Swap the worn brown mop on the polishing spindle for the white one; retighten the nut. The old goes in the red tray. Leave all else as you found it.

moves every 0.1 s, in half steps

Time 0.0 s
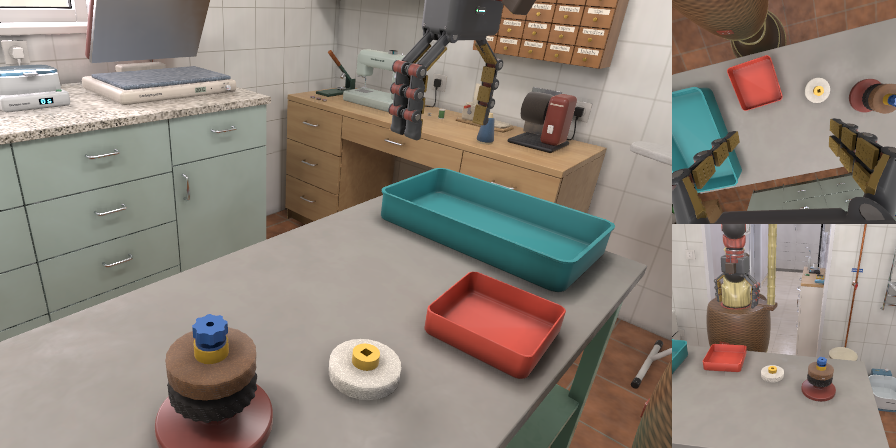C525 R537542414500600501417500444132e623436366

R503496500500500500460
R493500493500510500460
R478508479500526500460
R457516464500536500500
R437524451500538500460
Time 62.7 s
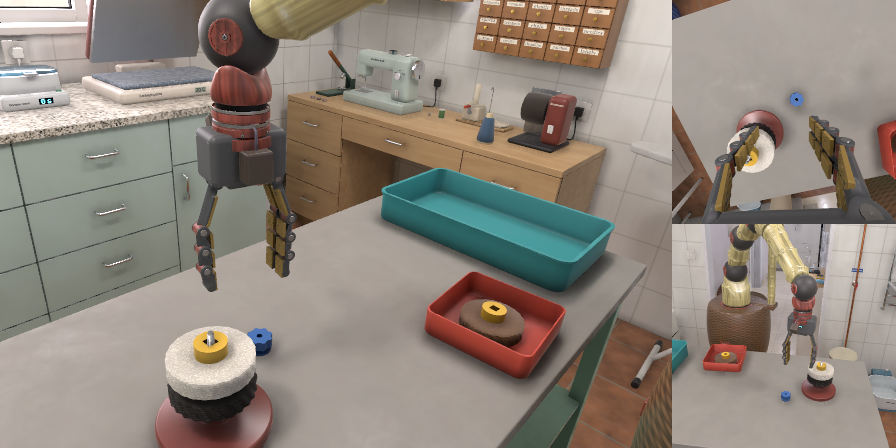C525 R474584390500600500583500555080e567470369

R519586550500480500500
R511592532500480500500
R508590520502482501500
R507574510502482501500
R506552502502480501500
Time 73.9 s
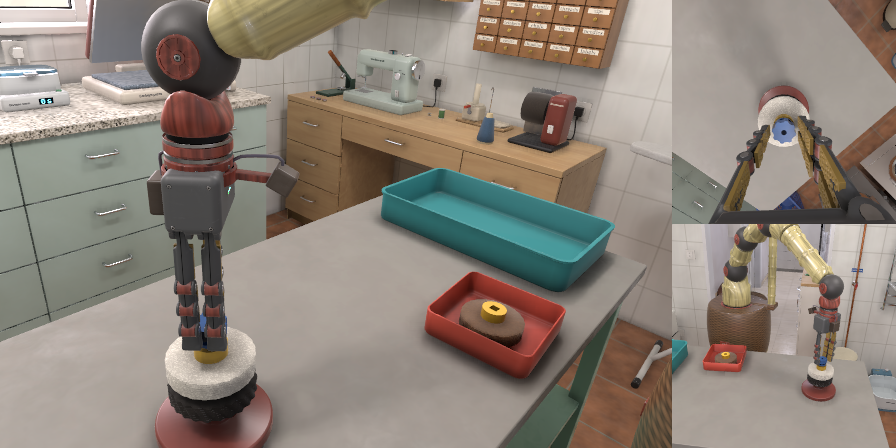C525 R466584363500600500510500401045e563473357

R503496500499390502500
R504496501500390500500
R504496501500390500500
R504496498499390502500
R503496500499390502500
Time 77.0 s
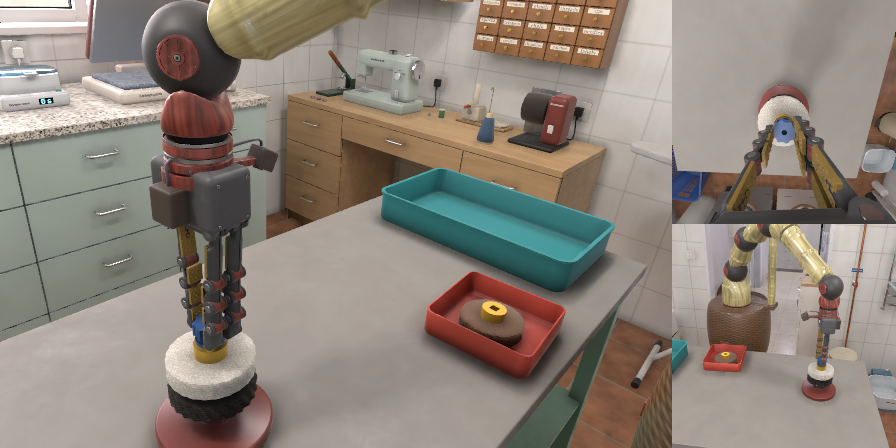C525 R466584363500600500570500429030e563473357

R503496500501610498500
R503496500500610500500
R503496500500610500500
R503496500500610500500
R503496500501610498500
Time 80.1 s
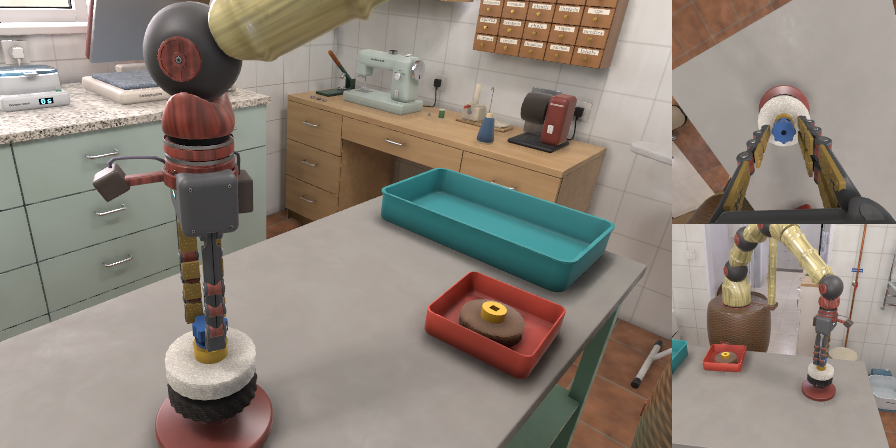C525 R467585364500600500454500589045e564473357

R503496500500390500500
R503496500499390502500
R503496500499390502500
R503496500500390500500
R504496498500390500500
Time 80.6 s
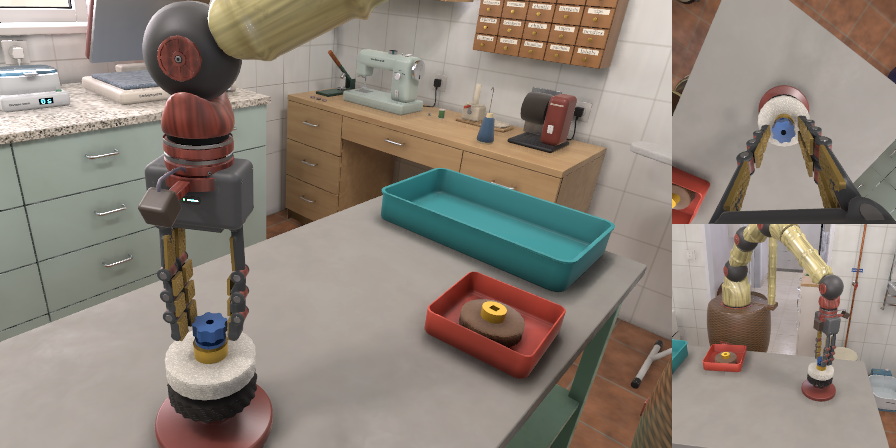C525 R466584364500600500400500507045e563473357

R504496498499390502500
R504496501499390502500
R504496501500390500500
R503496500500390500500
R503496500500390500500
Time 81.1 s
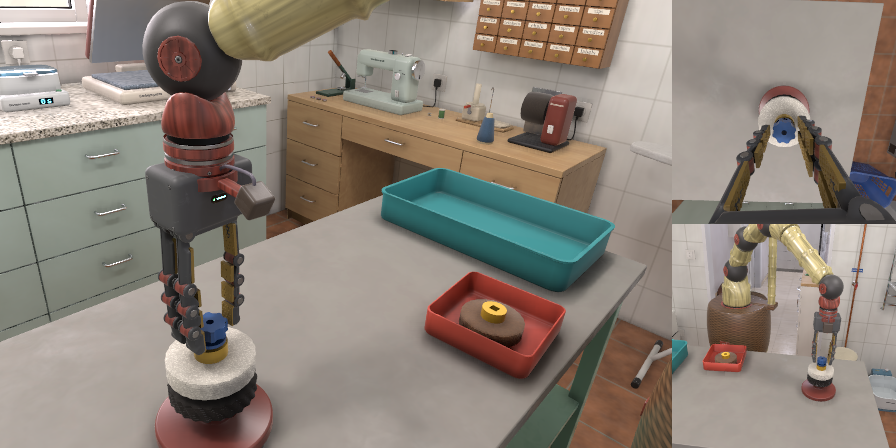C525 R466584363500600500442500418045e563473357

R503496500499390502500
R503496500499390502500
R504496501500390500500
R504496501500390500500
R504496498499390502500
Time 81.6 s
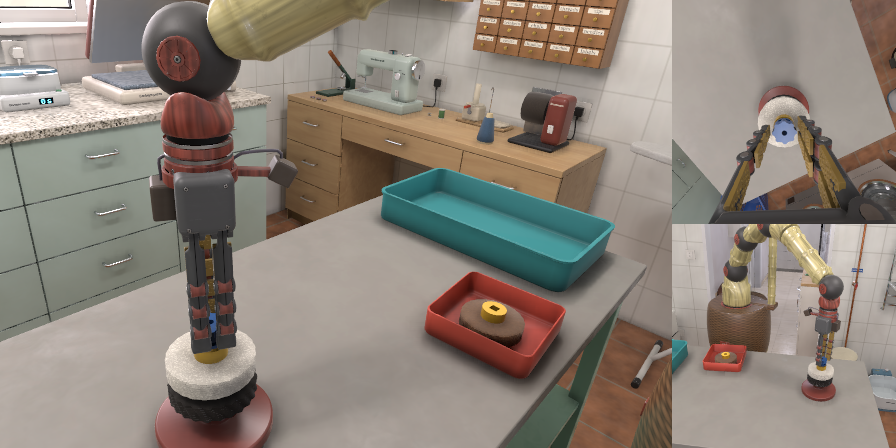C525 R467585364500600500540500408045e563473357

R503496500499390502500
R503496500500390500500
R503496500500390500500
R504496498499390502500
R503496500499390502500
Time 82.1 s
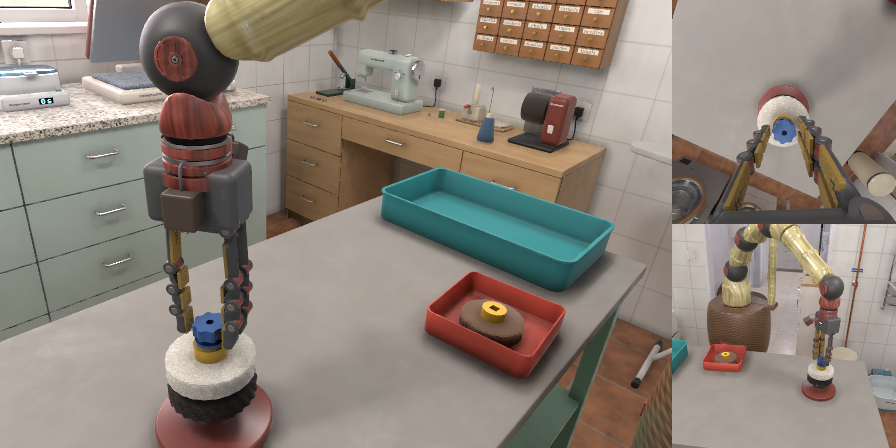C525 R466585363501600500599499487045e563473357

R504494501499398502500
R503496500500436500500
R503496500500476500500
hold
hold
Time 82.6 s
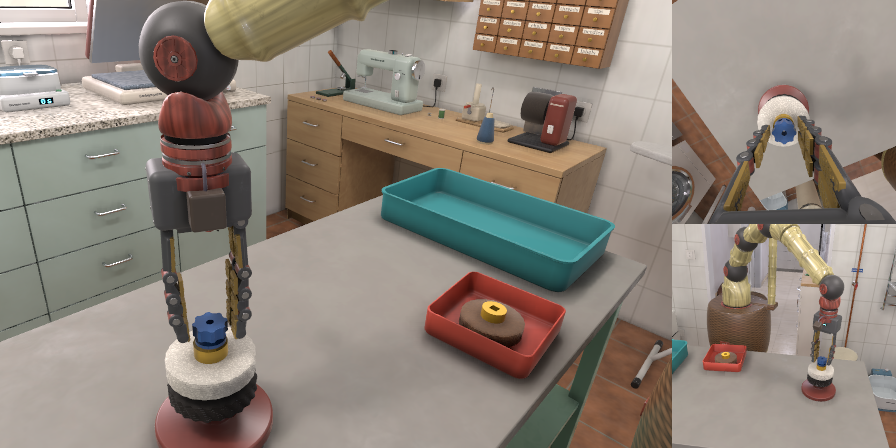C525 R466584364501600500593499536045e563473357

R506496499500500500460
R506496499500500500460
R503496500502500501460
hold
R504496498499500502460
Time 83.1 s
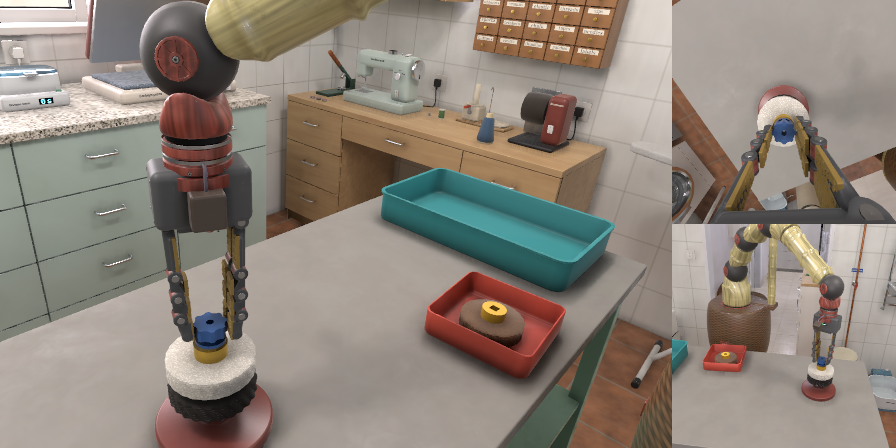C525 R466584364500600500593499536032e563473357

R504496498499500502464
R503496500500500500500
hold
R503496500500508500500
R504496501500546500500
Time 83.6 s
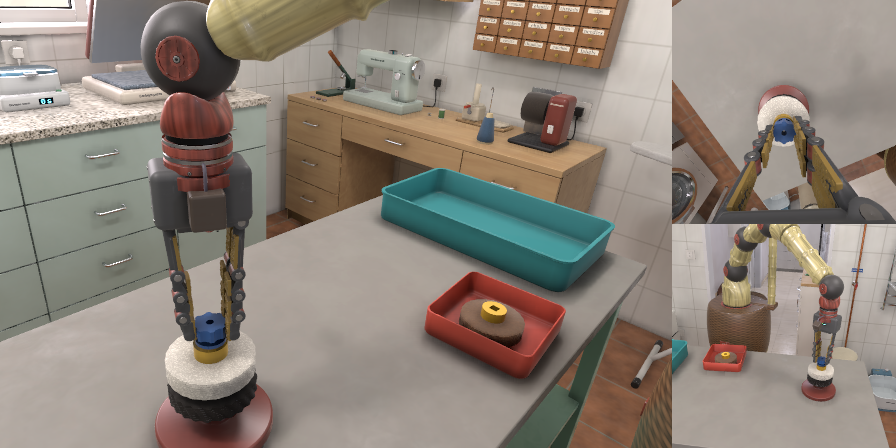C525 R466584364500600500595500530031e563473357

R506496499500588500500
R506496499501606498500
R506496499501610498500
R506496499501610498500
R506496499501610498500
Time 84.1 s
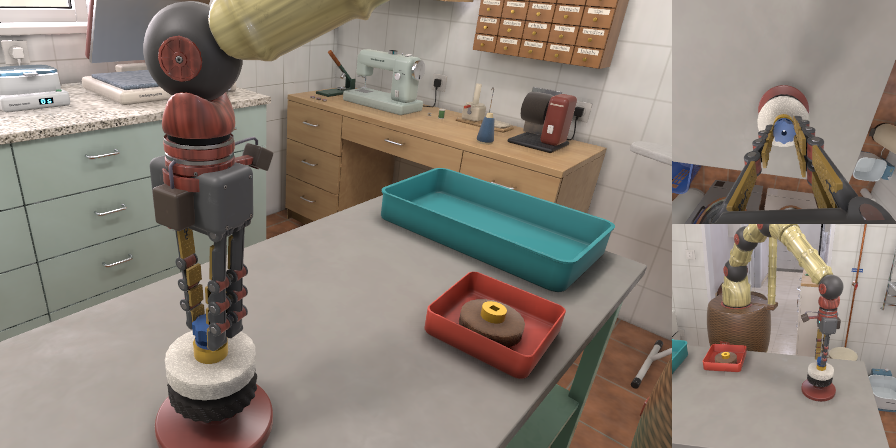C525 R467585364500600500578500437031e564473357

R506496499501610498500
R506496499501610498500
R506496499501610498500
R506496499501610498500
R504496498501610498500
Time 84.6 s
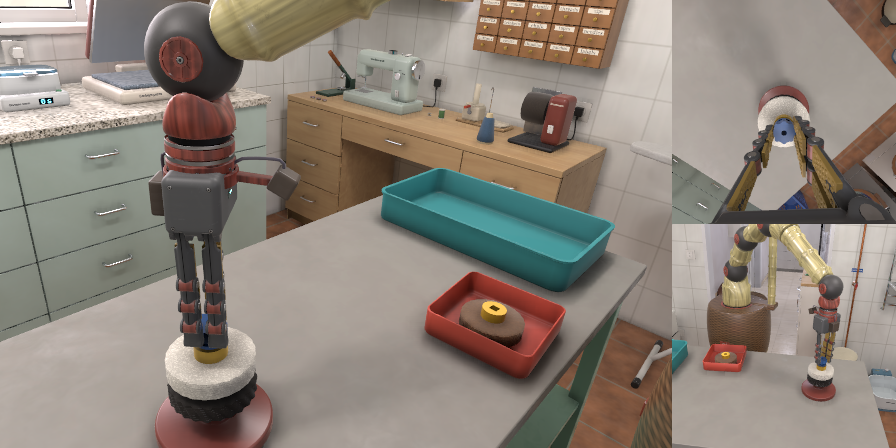C525 R467585363500600500487500401031e564472357

R504496498500610500500
R504496498500612500500
R504496498501612498500
R504496498501610498500
R504496498501610498500
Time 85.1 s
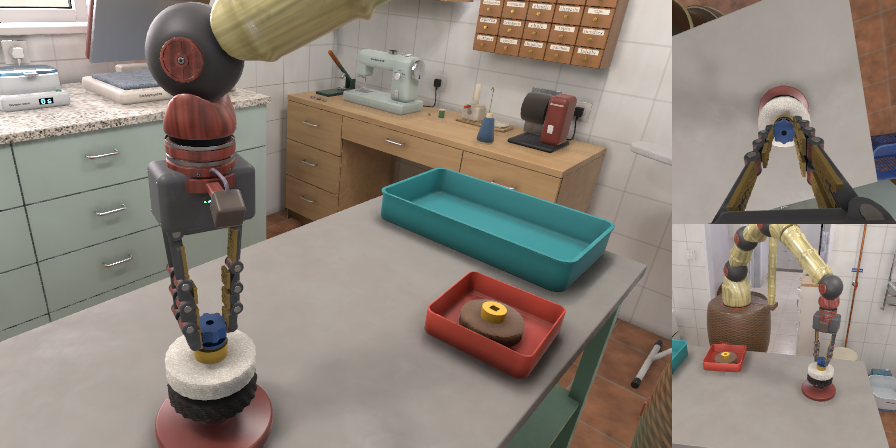C525 R467585363499600500408499461031e564472357

R504496498501610498500
R504496498500610497500
R504496498500610497500
R504496498500610497500
R504496498500610497500
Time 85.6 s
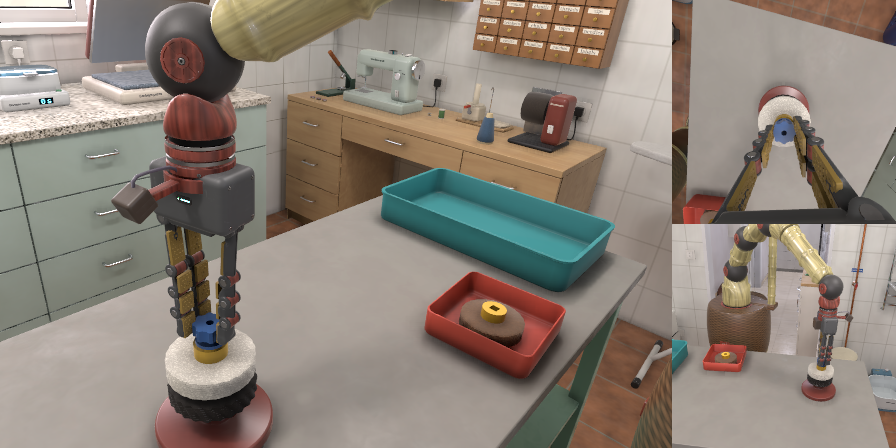C525 R466585363499600500419499558031e564472357

R503496500500610497500
R503496500500610497500
R503496500500604497500
R503496500498566499500
R503496500498524499500
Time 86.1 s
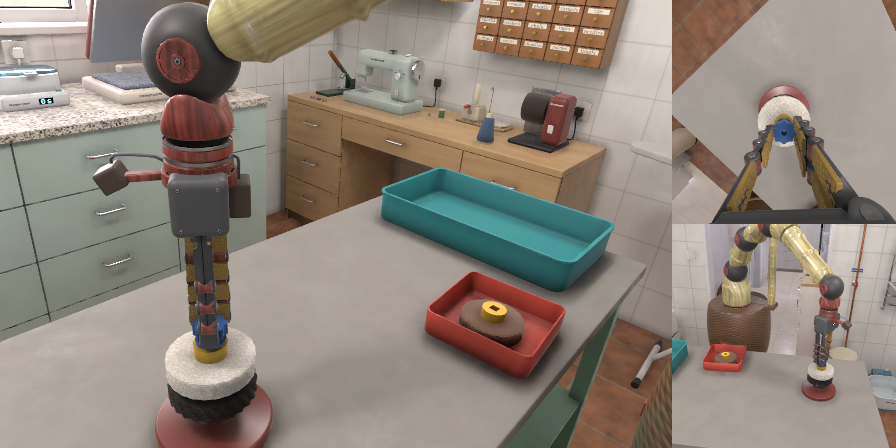C525 R466585363500600501485499599031e563473357

hold
hold
R504496498500500500514
hold
hold
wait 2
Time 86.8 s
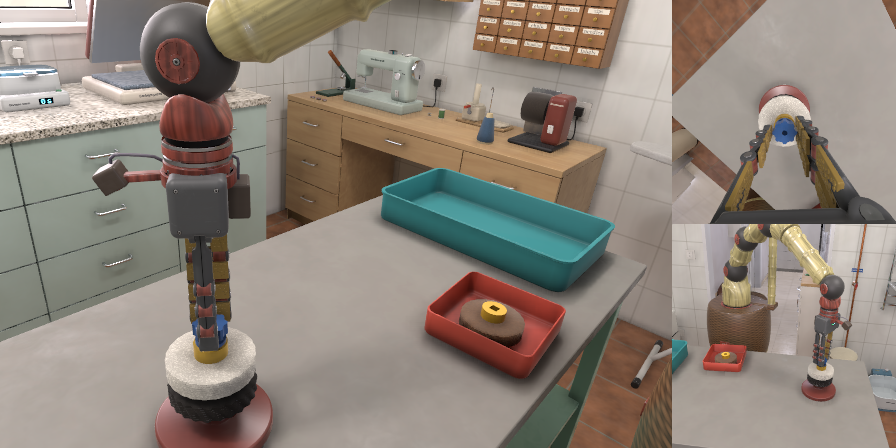C525 R466585363500600501485499599042e563473356

hold
R503496502499492502500
R504496501499454502500
R504496501500414500500
R503496500500394500500
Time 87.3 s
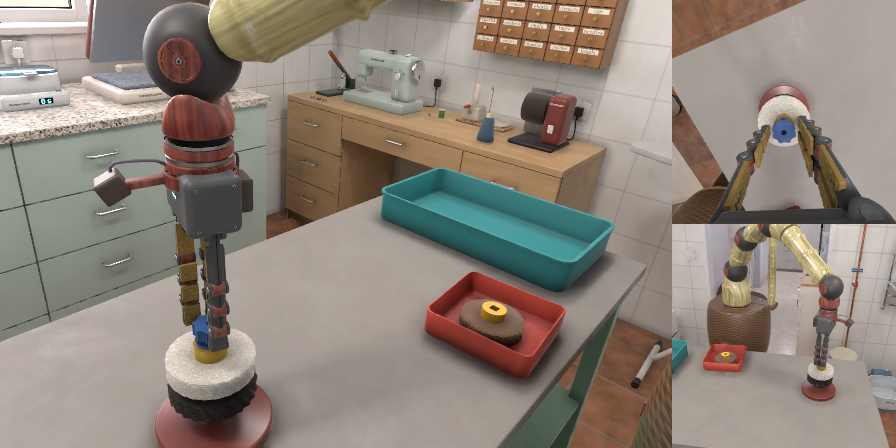C525 R467585363500600501445499584045e564473357

R503496500500390500500
R504496498500390500500
R506496499497390500500
R504496501497390500500
R503496502499390502500
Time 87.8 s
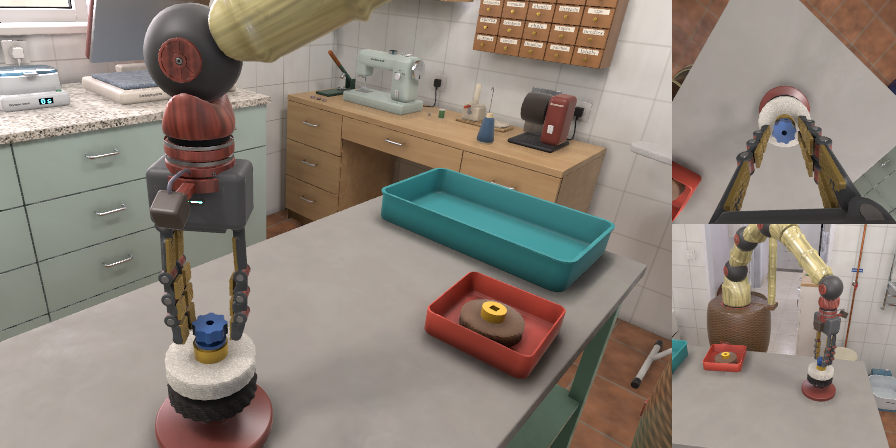C525 R467585363500600500400500497045e564473357

R503496500500390500500
R504496498500390500500
R504496498499390502500
R503496500499390502500
R504494501500390500500
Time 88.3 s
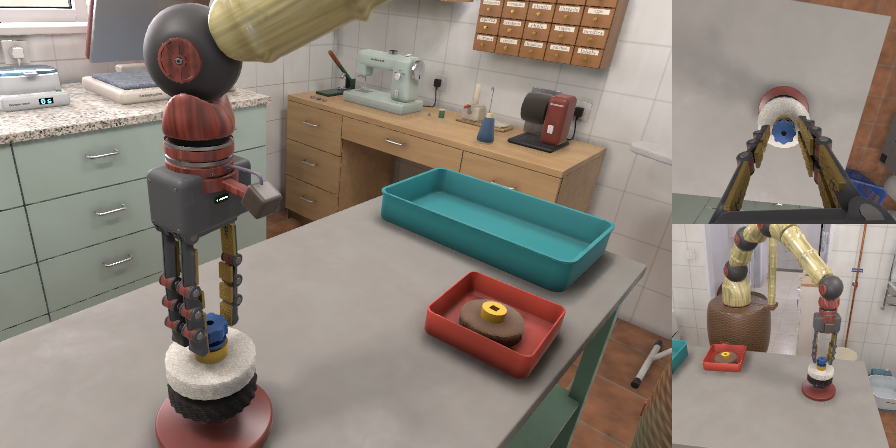C525 R467585363500600500451500413045e564473357

R503496500500390500500
R503496500499390502500
R503496500499392502500
R504496501499392502500
R503496500499390502500
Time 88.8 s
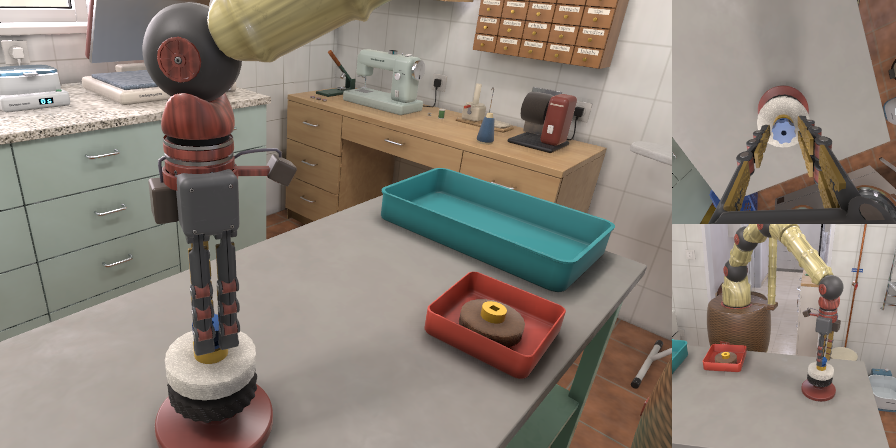C525 R467585363500600499549499413045e563473357

R503496500500390500500
R503496500500390500500
R504496498499390502500
R504496498499390502500
R504496501499390502500
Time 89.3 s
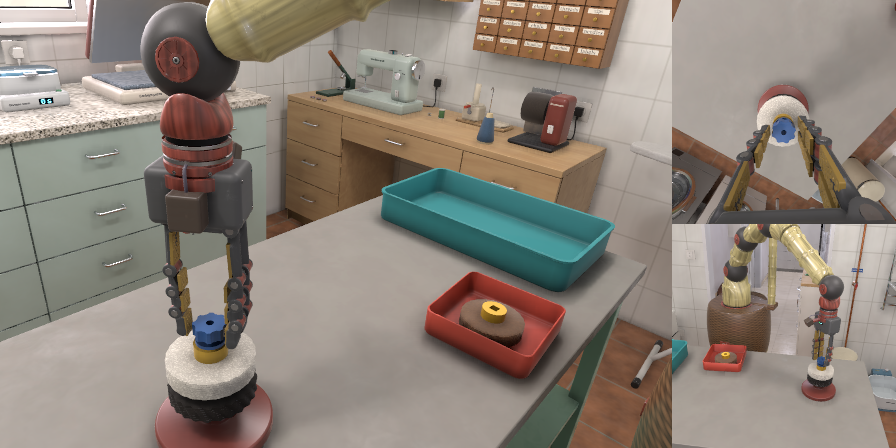C525 R467585363501600500600499496045e563473357

R503496500499398502500
R503496500499436502500
R503496500502476501500
hold
hold
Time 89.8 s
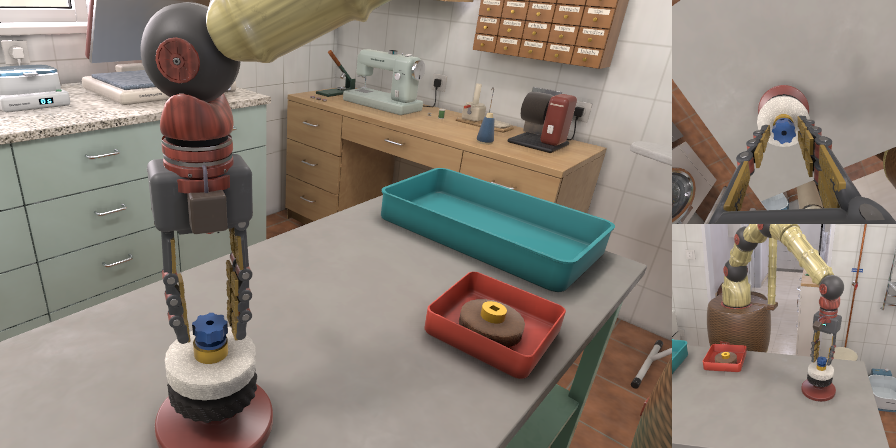C525 R466585363500600500594500535045e563473357

R504496498500502500460
R506496499500500500460
R503496500500500500460
R503496500
hold
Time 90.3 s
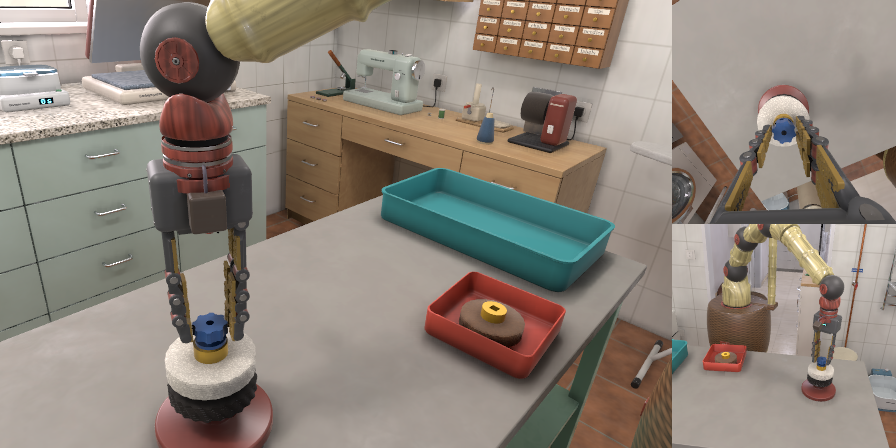C525 R466585363500600500594499535035e563473357

R504496501500500500461
hold
hold
hold
hold
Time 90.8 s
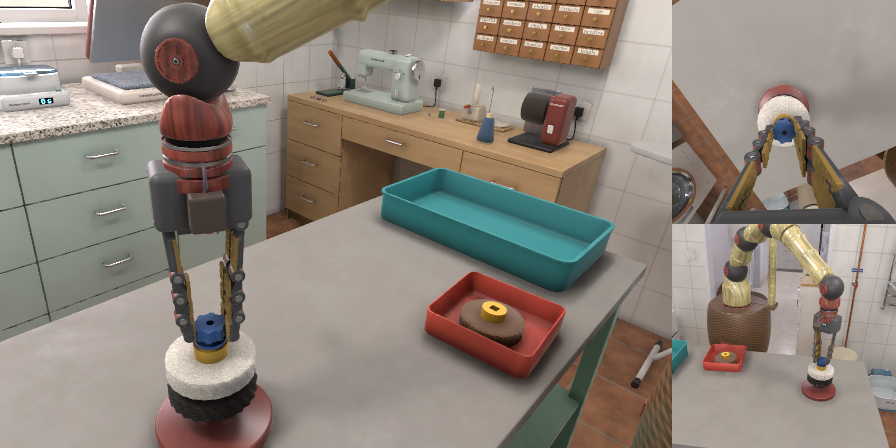C525 R466585363500600500594500535031e563473357

R506496499500508500500
R506496499500546500500
R506496499500586500500
R506496499500606500500
R506496499500610500500
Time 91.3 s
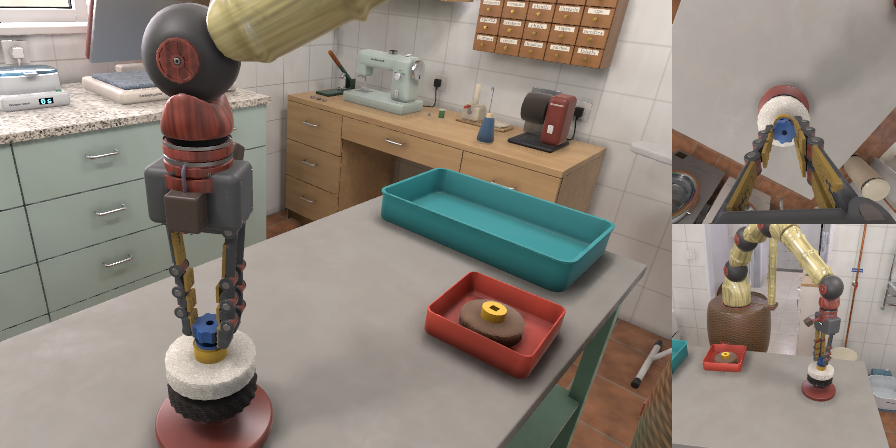C525 R466585363500600500596500473030e563473357

R506496499501612498500
R506496499501612498500
R506496499501612498500
R506496499501610498500
R506496499501610498500
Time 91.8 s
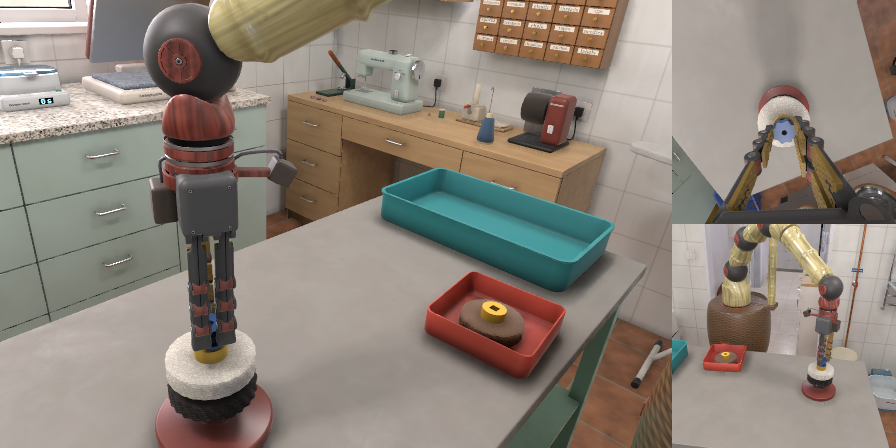C525 R466585364500600500527500404030e564473357

R506496499501612498500
R504496498501612498500
R504496498501612498500
R504496498501610498500
R504496498501610498500
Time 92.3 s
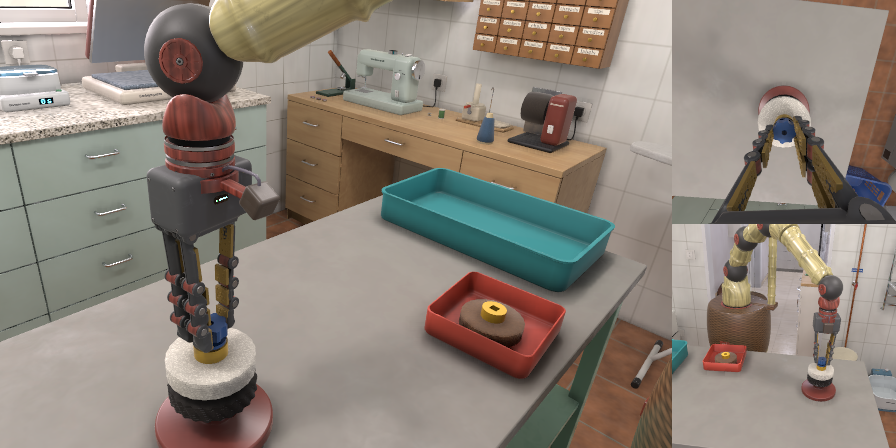C525 R467585364500600500431499427030e564473357

R504496498501610498500
R504496498501610498500
R504496498501610498500
R502496497501610498500
R502496497501610498500
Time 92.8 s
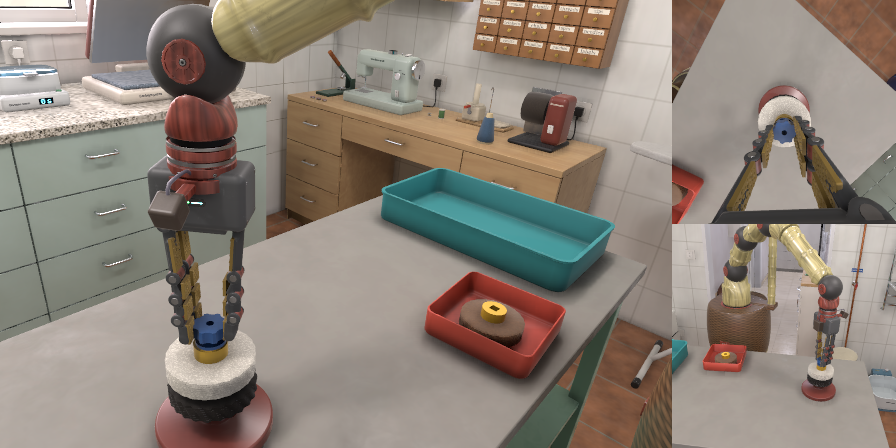C525 R467585363499600500402499521030e564473357

R501496498500610497500
R501496498500610497500
R503496500500610497500
R503496500501610498500
R503496500500604500500
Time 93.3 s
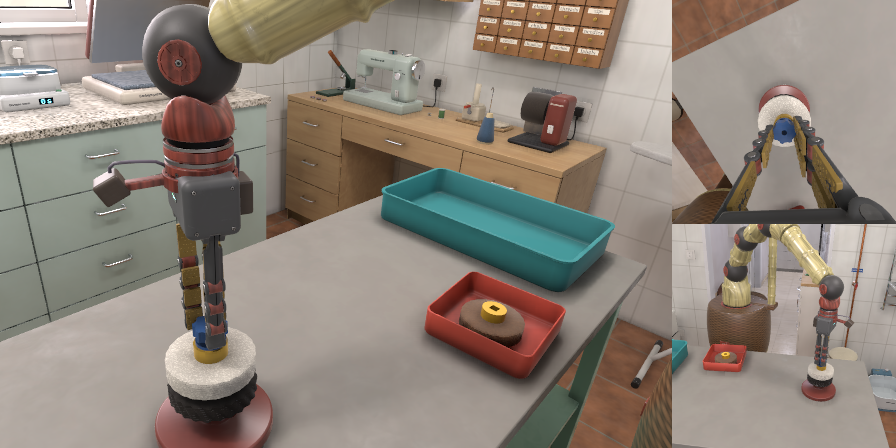C525 R467585363500600501466499594030e563473357

R503496500500566500500
hold
hold
R503496500500500500500
R503496500500500500514
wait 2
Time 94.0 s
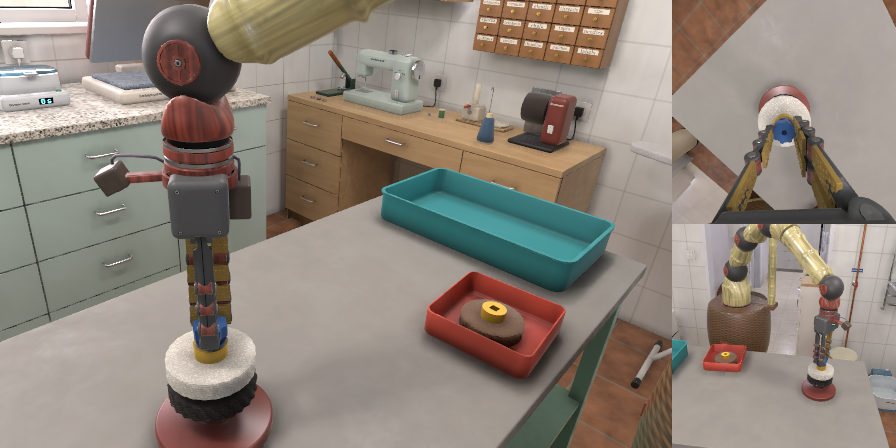C525 R467585363500600501485499599031e563473357

hold
hold
hold
R506496499500492500500
R506496499500456500500
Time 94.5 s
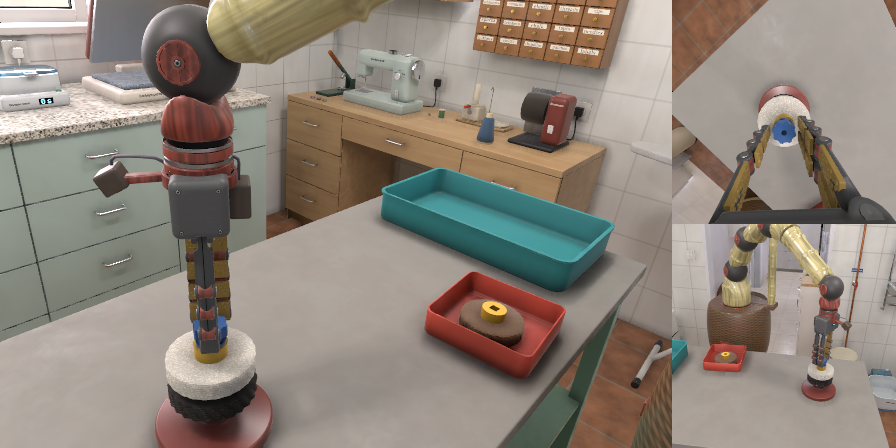C525 R467585363500600501479500598045e563473357

R503496500499416502500
R503496500499396502500
R503496500500392500500
R503496500500392500500
R503496500500392500500
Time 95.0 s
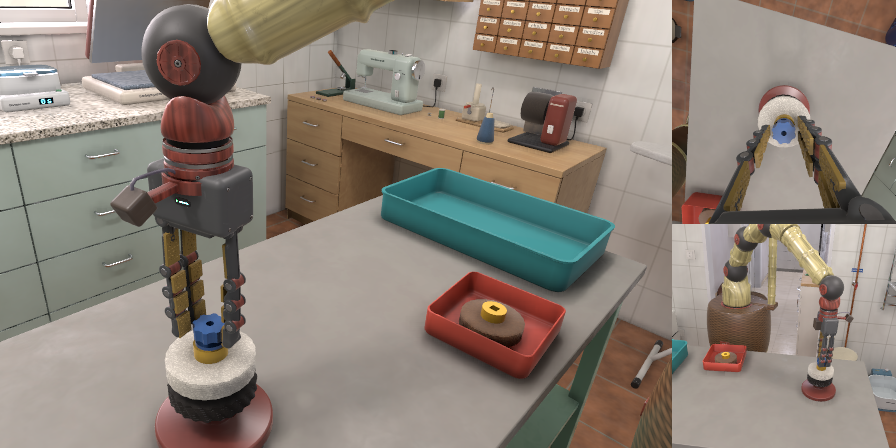C525 R466585363500600500408500539045e563473357

R504496501499392502500
R506496499497392500500
R504494501500392500500
R503496500500392500500
R501496498500392500500
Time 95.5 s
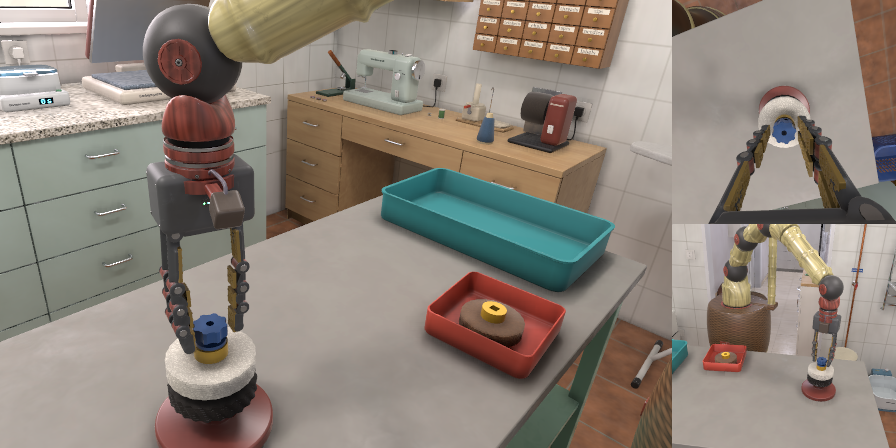C525 R467585363500600500418500443045e563473357

R503496500499392502500
R503496500499392502500
R504496501500392500500
R504496501500392500500
R504496498499394502500
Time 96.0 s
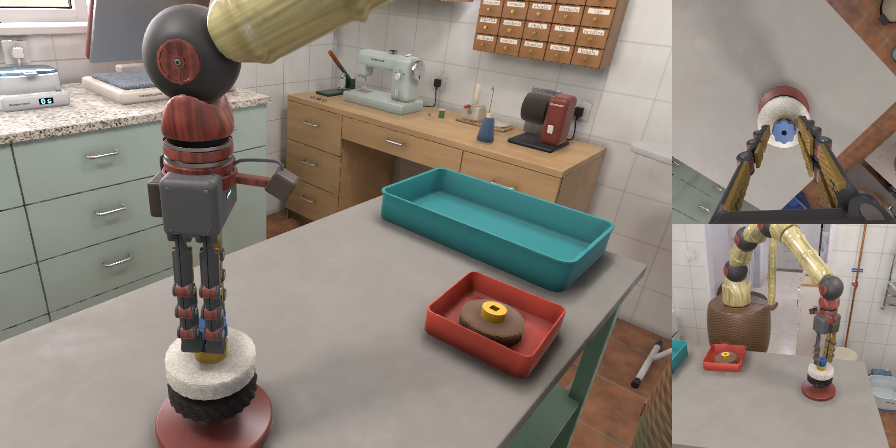C525 R467585363500600500505500400045e563473357

R504496498499394502500
R503496500500392500500
R503496500500392500500
R503496500499392502500
R504496501499392502500
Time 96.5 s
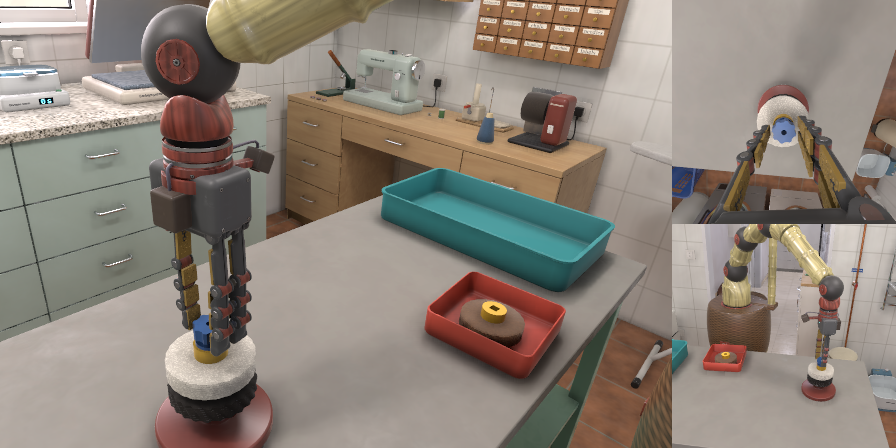C525 R466585363500600500587500450045e563473357

R504496501500392500500
R503496500500392500500
R502496497499392502500
R504496498499392502500
R504496501499400502500
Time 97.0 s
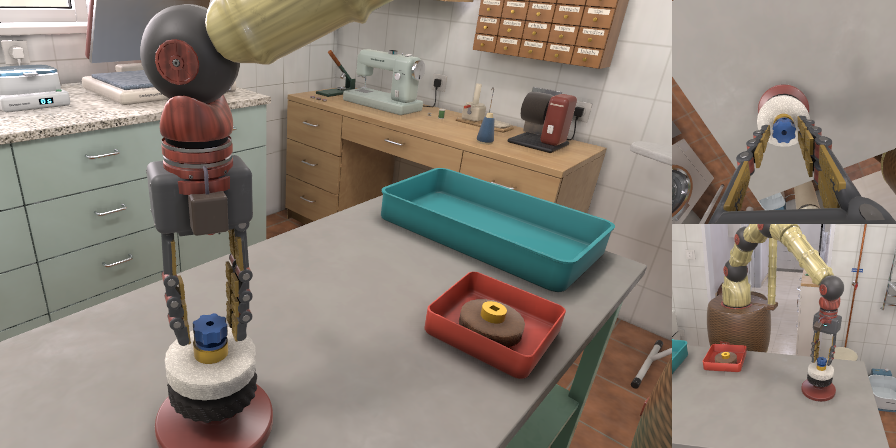C525 R467585363500600500589500546045e563473357

R504496501499438502500
R503496500500478500500
R503496500500496500500
hold
hold
R506494499500500500460
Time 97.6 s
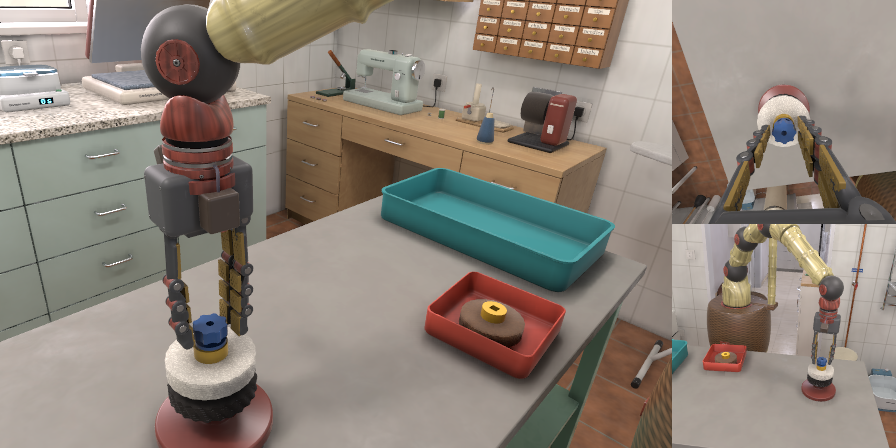C525 R466585363500600500578500562045e563473357

R504496498500500500460
R503496500502500501460
hold
R503496500500500500462
hold
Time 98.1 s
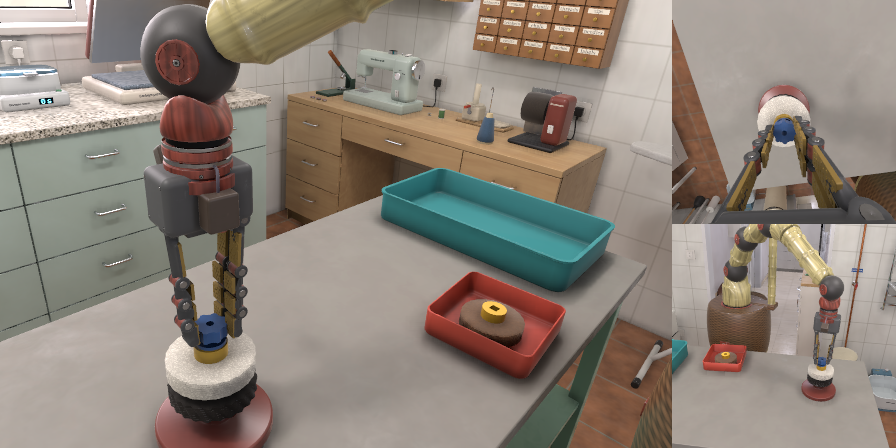C525 R466585363500600500578500562031e563473357

hold
hold
R506496499500508500500
R506496499500544500500
R506496499500582500500
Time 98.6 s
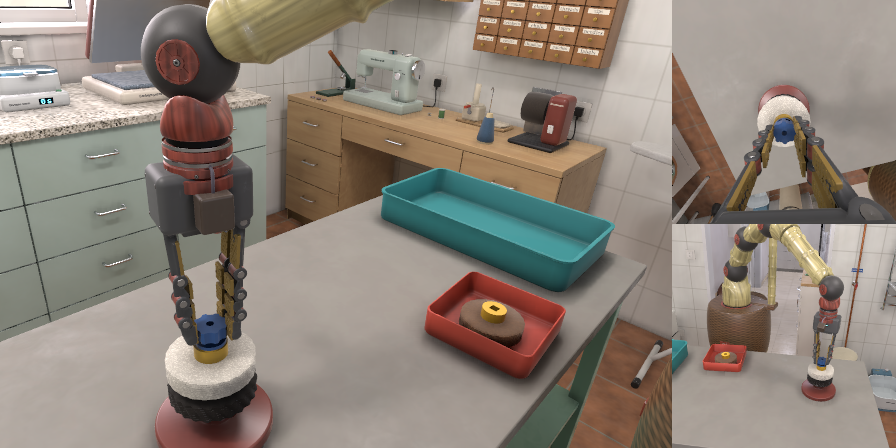C525 R466585363500600500590500544030e563473357

R506496499500600500500
R506496499501604498500
R506496499501604498500
R506496499501604498500
R506496499501604498500
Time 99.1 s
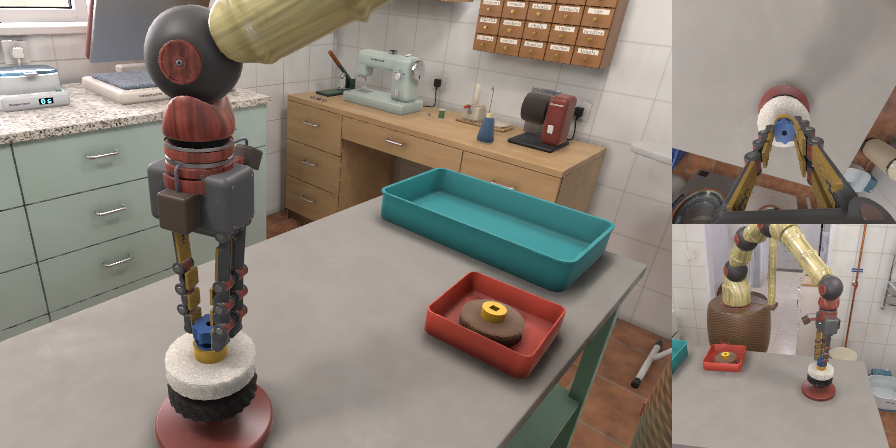C525 R466585364500600500587500451030e564473357

R506496499501604498500
R506496499501604498500
R504496498500604497500
R504496498500604497500
R504496498501604498500
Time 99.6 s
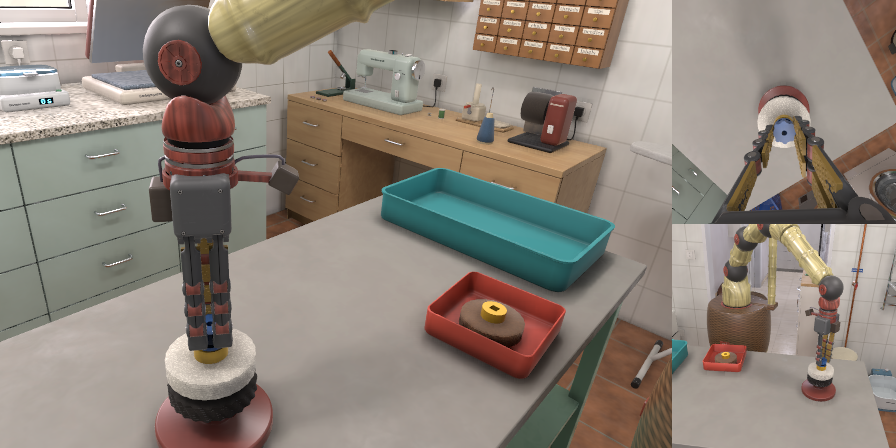C525 R466585364500600500510500400030e563473357

R504496498500604500500
R504496498500604500500
R504496498500604500500
R504496498500604500500
R504498498501604498500
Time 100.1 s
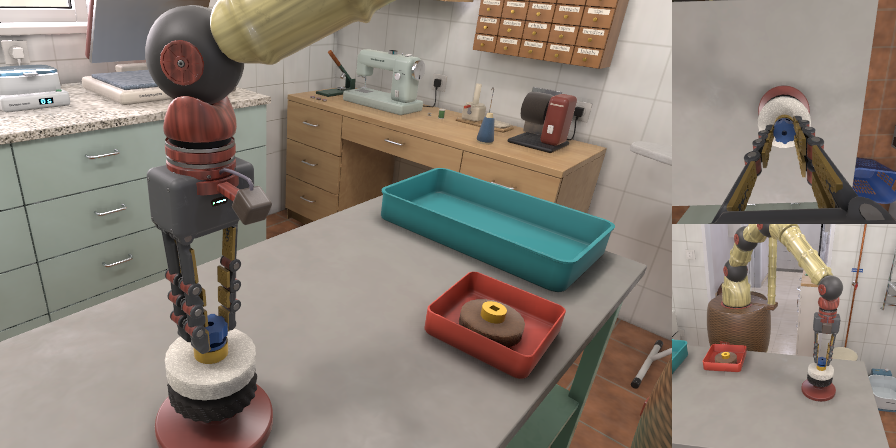C525 R467585363499600500423499436030e564473357

R504498498501604498500
R504500498501604498500
R504500498501602498500
R504502498501602498500
R503502500500602497500
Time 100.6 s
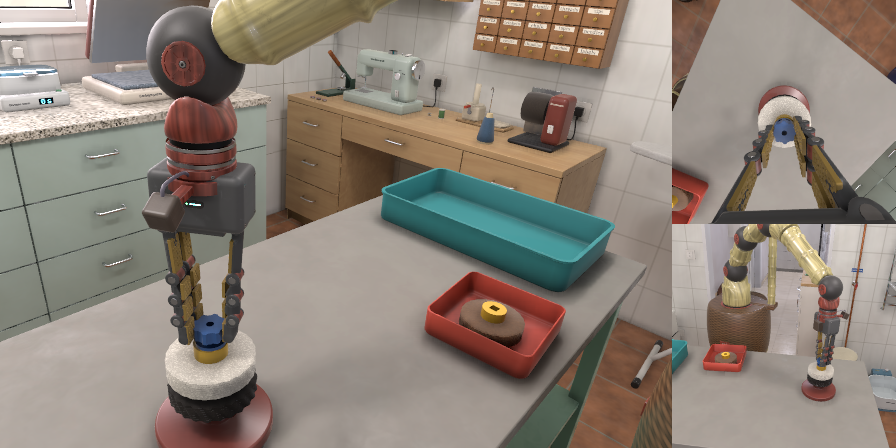C525 R467585363499600500403499526030e564473357

R503502500500594497500
R503502500500584497500
R503502500500574497500
R503502500500564497500
R503502500498554499500
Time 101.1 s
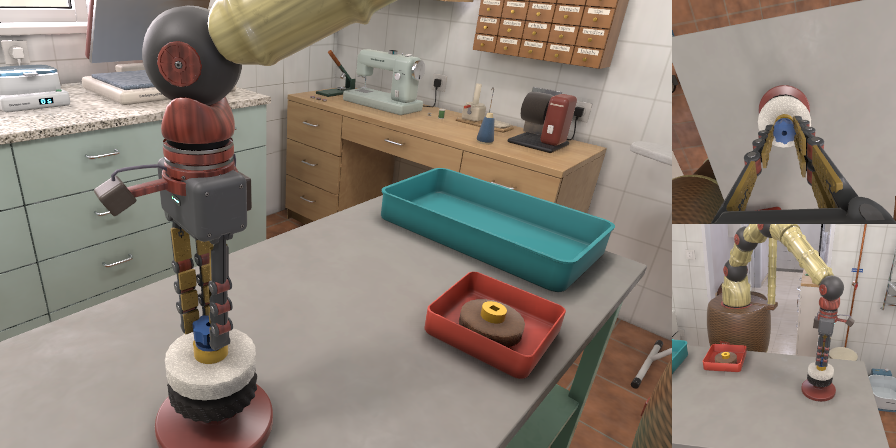C525 R466585363500600500442500581031e563473357

R503502500500546500500
R506502499500528500500
R506502499
hold
hold
R506500499500502500539
R503498500500500500500
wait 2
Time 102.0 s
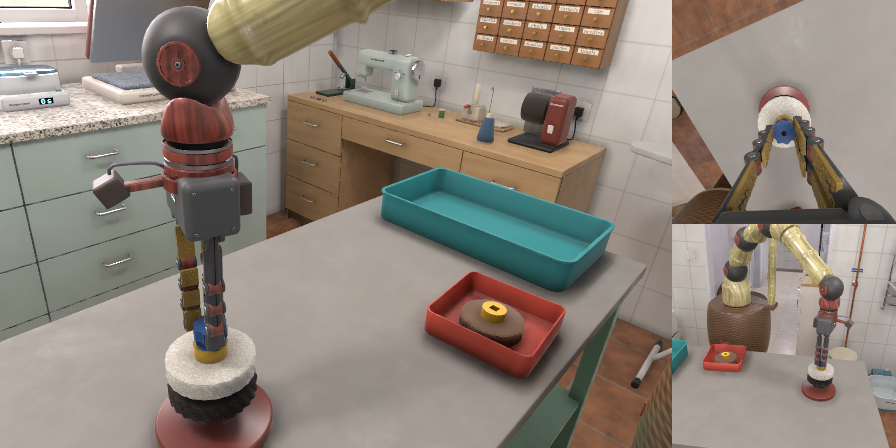C525 R466585363500600500455500590031e563473357

hold
hold
hold
R504492501
R504478501
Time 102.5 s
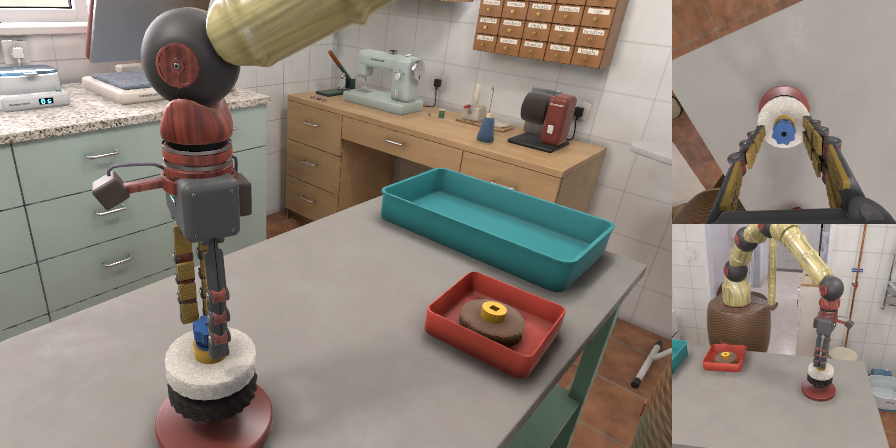C525 R466586363500600500455500590065e563473357

R504460498
R504436498
R506420499
R516408499
R531408498
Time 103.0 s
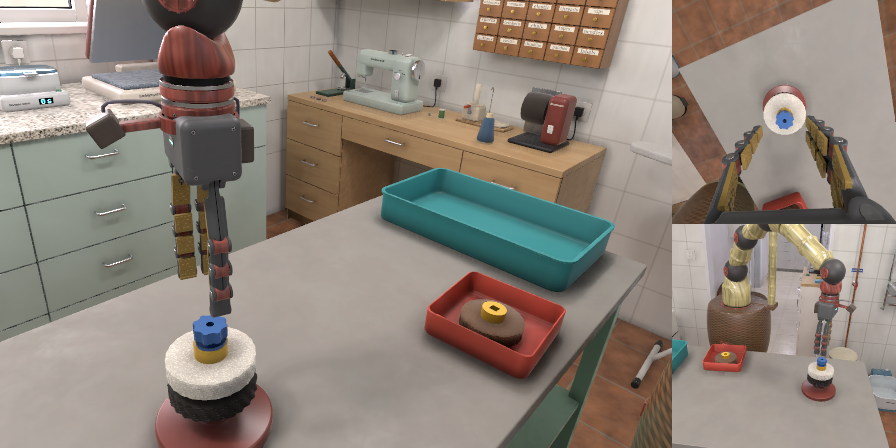C525 R468569363500600500456500590070e568466356

R548414497
R562424495
R567436496
R562448495
R548464497
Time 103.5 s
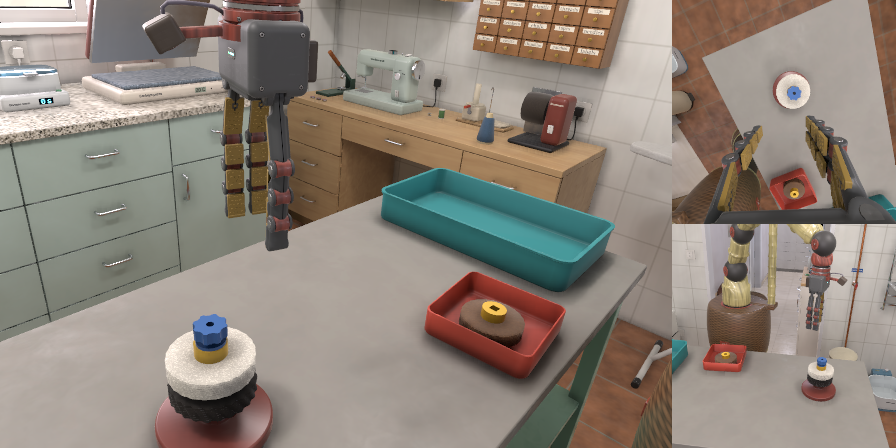C525 R482551362499600500456499590070e584452355

R531476498
R516488499
R508494499
hold
hold
